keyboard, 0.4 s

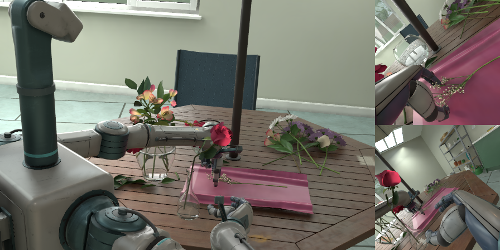R 121 626 1052, -45 26 86, 89 -1 46, 55, tips 15 12 122, 23 82 123, 6 83 122, -8 31 79, -18 32 70. L 131 739 1424, 4 100 -2, -7 -2 -100, 55, tips 15 -11 122, 24 -76 123, 6 -85 123, -8 -29 65, -17 -31 57. Camera 756, 2 36 93, 100 -4 0

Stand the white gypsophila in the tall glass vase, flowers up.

R> x1 L> d8 r6 s7 i1 e4 l1 x14
